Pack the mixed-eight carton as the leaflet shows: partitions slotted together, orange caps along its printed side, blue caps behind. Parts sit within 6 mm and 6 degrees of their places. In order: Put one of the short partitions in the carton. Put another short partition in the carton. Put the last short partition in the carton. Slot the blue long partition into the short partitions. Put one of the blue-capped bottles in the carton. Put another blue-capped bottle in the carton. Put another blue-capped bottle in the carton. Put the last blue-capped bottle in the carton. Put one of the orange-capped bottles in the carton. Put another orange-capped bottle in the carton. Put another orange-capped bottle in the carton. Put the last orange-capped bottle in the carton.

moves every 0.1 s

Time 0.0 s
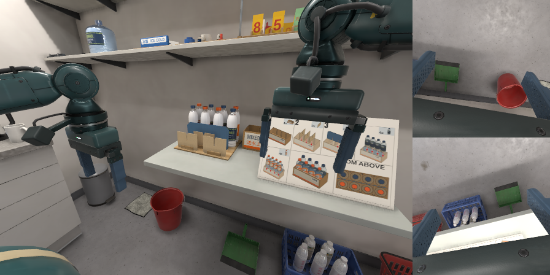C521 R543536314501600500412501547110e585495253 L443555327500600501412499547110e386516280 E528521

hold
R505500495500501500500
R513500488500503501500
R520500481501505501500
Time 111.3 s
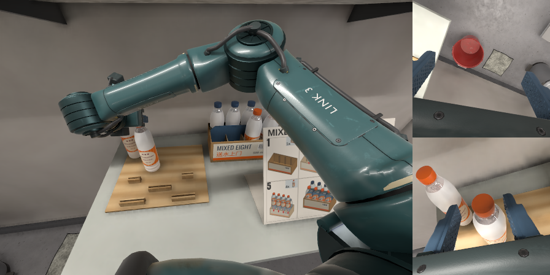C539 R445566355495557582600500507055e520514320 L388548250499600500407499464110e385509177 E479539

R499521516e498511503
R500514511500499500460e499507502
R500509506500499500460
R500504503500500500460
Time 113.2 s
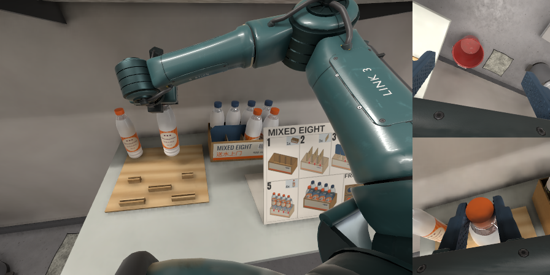C539 R470554366494558582600500508031e547505324 L388547250499600500407499464110e385509177 E479539

R548478508e550490495
R548479509e550495493
R549480509e550498491
R550485510e551502489
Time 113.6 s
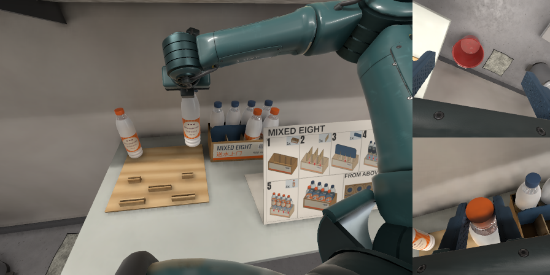C539 R487547369494557582600500507031e568503321 L388547250499600500407499464110e385509177 E479539

R550489510e550506487
R552493510e550511485
R552495510e549515483
R551498509e545518482
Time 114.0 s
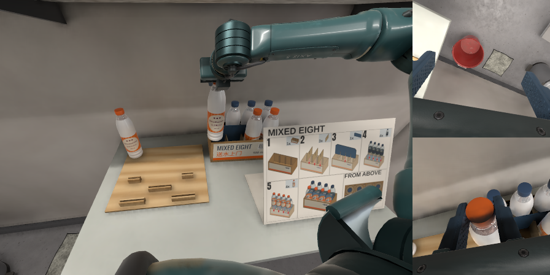C539 R509543374494557582600500507031e590507315 L388547250499600500407499464110e385509177 E479539

R547499509e540519482
R538499506e531517484
R526500504e521513488
R513499501
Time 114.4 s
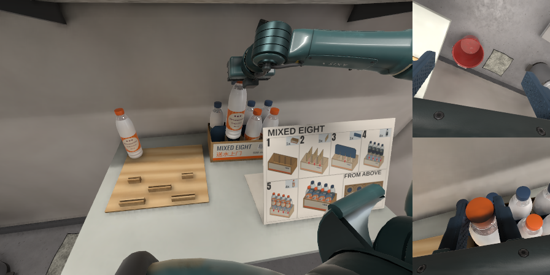C539 R528543377494557582600500507031e603514308 L388548250499600500407499464110e385509177 E479539

hold
hold
hold
R502501504
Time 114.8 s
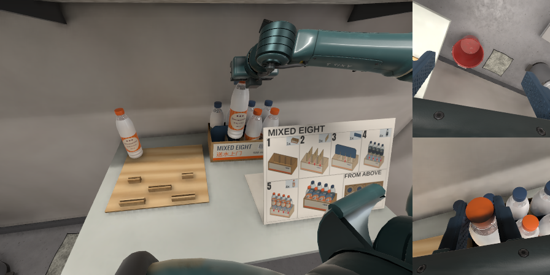C539 R530543378494557582600500507031e604515307 L388548250499600500407499464110e385509177 E479539

R503504507
R504505507
R503504505
R501506502
